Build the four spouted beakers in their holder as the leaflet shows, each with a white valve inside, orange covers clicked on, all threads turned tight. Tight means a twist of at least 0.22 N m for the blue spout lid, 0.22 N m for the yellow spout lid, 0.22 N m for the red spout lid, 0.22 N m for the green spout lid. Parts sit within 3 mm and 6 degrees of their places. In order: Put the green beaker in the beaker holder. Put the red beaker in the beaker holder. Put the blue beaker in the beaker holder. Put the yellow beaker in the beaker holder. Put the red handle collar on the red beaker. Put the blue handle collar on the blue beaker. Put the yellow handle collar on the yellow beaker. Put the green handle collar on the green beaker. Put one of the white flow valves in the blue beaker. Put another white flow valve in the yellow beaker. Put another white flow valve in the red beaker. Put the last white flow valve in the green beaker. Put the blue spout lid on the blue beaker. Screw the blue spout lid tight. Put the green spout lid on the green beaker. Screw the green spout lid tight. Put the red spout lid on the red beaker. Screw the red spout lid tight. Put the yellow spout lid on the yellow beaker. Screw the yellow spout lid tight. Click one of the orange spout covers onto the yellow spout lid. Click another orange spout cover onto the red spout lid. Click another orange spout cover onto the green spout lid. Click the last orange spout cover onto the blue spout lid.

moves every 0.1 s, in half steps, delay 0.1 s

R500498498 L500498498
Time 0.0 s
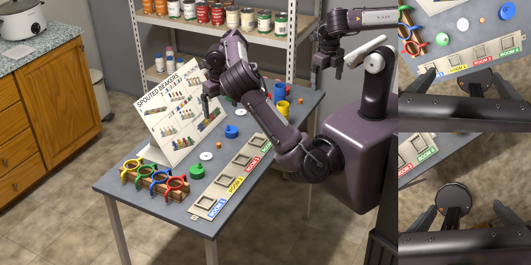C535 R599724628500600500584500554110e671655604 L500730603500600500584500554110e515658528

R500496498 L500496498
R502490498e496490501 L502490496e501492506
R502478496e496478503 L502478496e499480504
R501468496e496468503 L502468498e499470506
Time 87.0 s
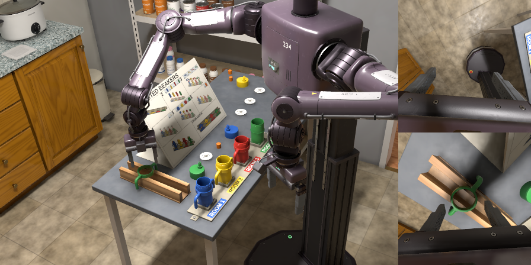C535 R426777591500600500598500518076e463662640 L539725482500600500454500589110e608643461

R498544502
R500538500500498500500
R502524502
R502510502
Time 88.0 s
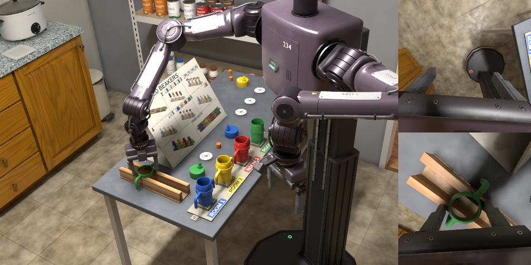C535 R426785591500600500598500519076e463668636 L539725482500600500454500589110e608643461

hold
hold
hold
hold
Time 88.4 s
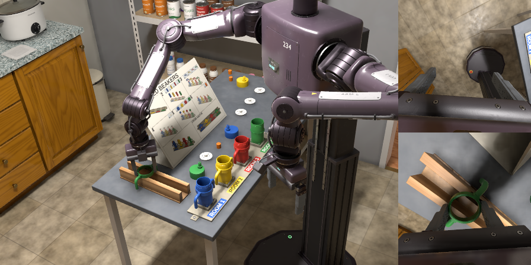C535 R426785591500600500598499519061e463668636 L539725482500600500454500589110e608643461

hold
R502498502500500500494
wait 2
R502476500
R502450500
R502420502
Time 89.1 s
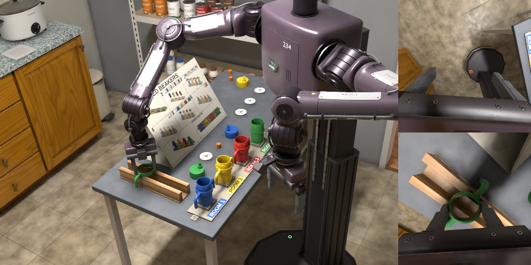C535 R426781591500600500598500519060e463667637 L539725482500600500454500589110e608643461

R503398504e499440526
R511384507500498500500e506430535
R522388517500494500500
R549410540500486498500
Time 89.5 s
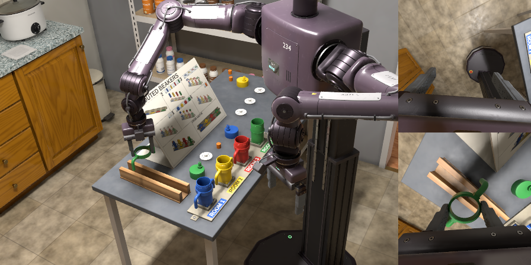C535 R428756593499600500598501521060e464651648 L539725482500600500454500589110e608644461

R575438560500480498500
R589466574500478498500
R595486578500476498500
R599498577500474500500
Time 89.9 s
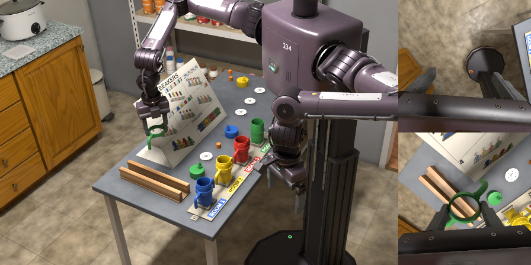C535 R446747607500600500593500537060e473647669 L539725482500600500454500589110e608644461

R597502575500474500500
R595506575502476498500
R588508570502480498500
R568514551500486500500
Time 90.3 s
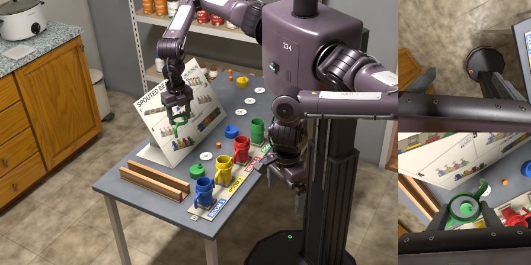C535 R466748623500600500585500553060e488654689 L539725482500600500454500589110e608644461

R542518532500492500500
R520512517
hold
R502500500
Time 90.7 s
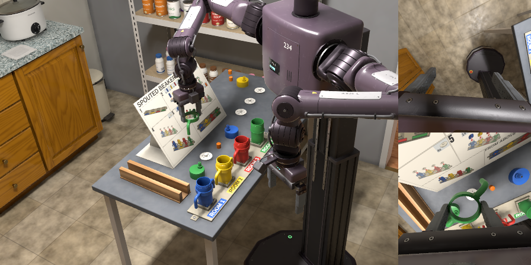C535 R472751627500600500583500556060e493658693 L539725482500600500454500589110e607643461

hold
hold
hold
R502498502
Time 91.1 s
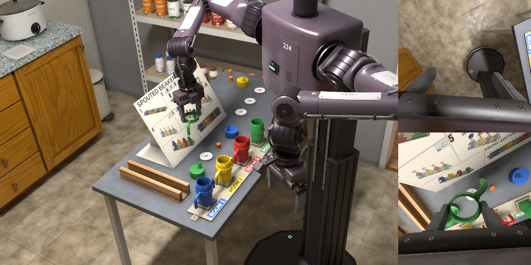C535 R472751627500600500583500556060e493658693 L539725482500600500454500589110e608644461

R502498502
hold
hold
hold
B498502496
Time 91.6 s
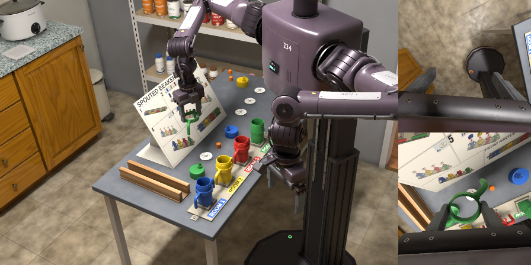C535 R472751628500600500583500556060e493658693 L539725482500600500454500589110e608643461

B490509487
B480519473
B471529459
B465537449
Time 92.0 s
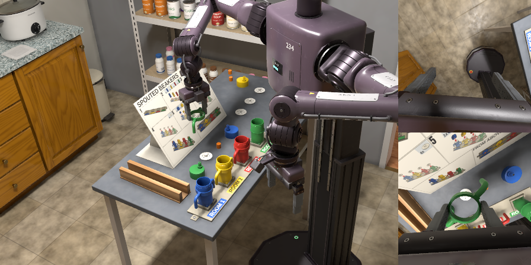C535 R484752633501600500587499549060e512658697 L539725483501600500461500592110e609644456

B461542444
B459543442
B460541442
B464537447
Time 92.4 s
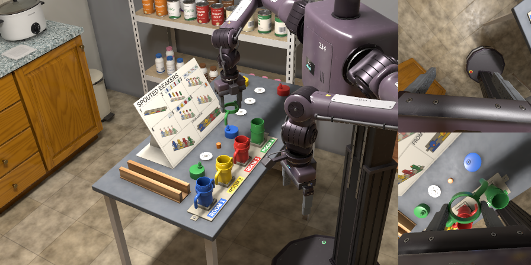C535 R519750639500600500594500533060e555658697 L547725481500600500478500597110e608643444

B470532456
B478523467
B487513481
hold
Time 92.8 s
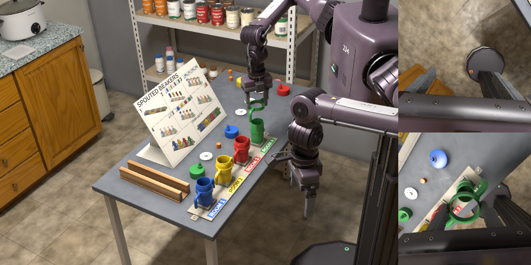C535 R538750639500600500597500523060e580658694 L550725480500600500488500599110e606643437

hold
hold
hold
hold
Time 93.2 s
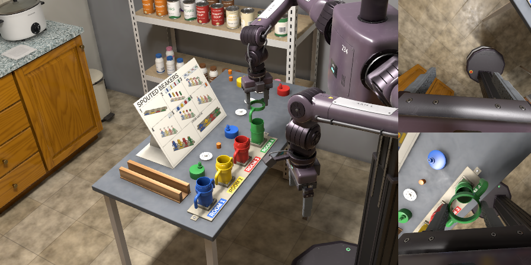C535 R536751641501600500597499523060e580658694 L548725481501600500488500599110e606643437

hold
hold
hold
hold
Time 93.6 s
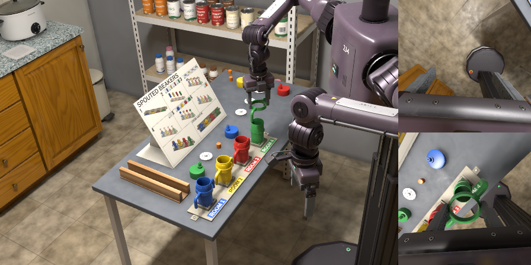C535 R538751640500600500597500523060e580658694 L549725481500600500488500599110e606644437

hold
hold
hold
hold
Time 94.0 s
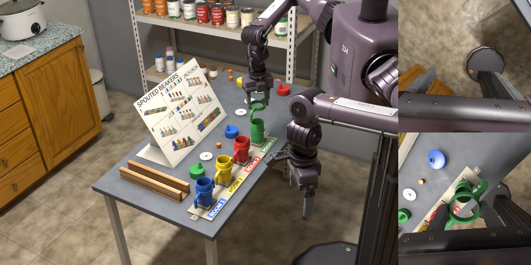C535 R537751640500600500597500523060e580658694 L549725481500600500488500599110e606644437

hold
hold
R500520500
R500544500
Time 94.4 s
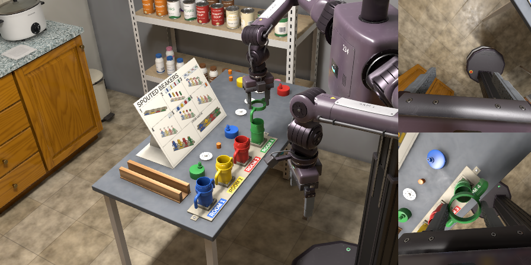C535 R537753640500600500597500523060e580658694 L549725481500600500488500599110e606643437

R498558500e475510493 Le496498501
R498564500500498502500e477516491
R502560498e475518491 Le498500500
R502550498e481516492
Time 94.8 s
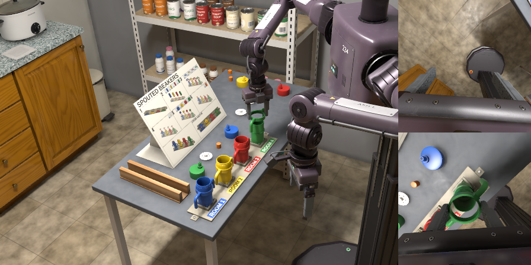C535 R537765640500600500597500524060e575660693 L549725481500600500488500599110e606644437

R502544500e483516492
R502540500
R502536500500500500500
R502532500
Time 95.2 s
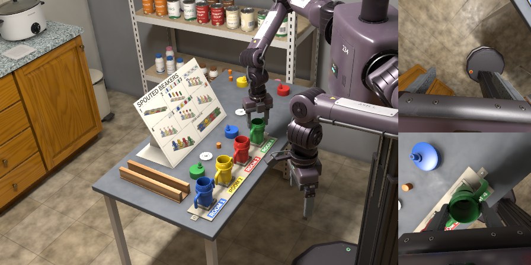C535 R537775640500600500597500524060e572663691 L549725481500600500488500599110e606644437

R502518500
R502504500
hold
hold
R502500500500500500513
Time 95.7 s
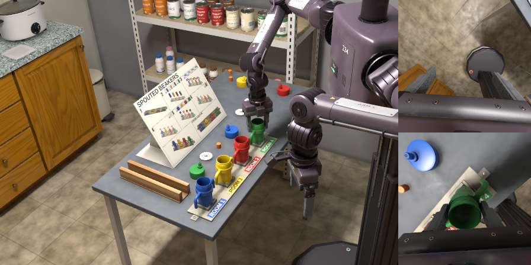C535 R537778640500600500597500524060e569664690 L549725481500600500488500599110e606644437

hold
hold
hold
hold
